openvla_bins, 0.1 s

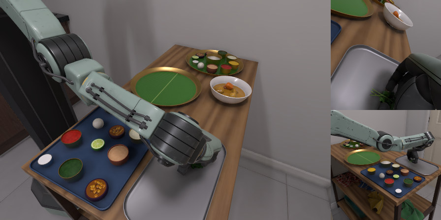R 80 156 519, -4 76 65, 69 -45 56, 14, tips 22 32 128, 23 77 130, 8 52 87, -13 49 77. Base. Camera 456, 4 -76 -65

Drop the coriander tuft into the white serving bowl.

128 128 128 128 128 128 27 128 128 128 128 128 128 128 128 128 128 128 128 128 128 128
